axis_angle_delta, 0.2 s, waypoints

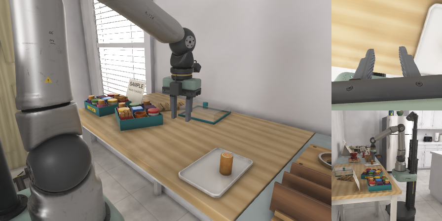R 401 9 119, 0 0 -100, 26 -97 0, 40. Base. Camera -39 -409 339, 63 71 -31, 74 -67 -1

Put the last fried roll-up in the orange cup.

position: -0.1 -4.3 -0.3; rotation: -0.94 -0.29 -0.17 0.4
base: 0.0 0.0 0.0
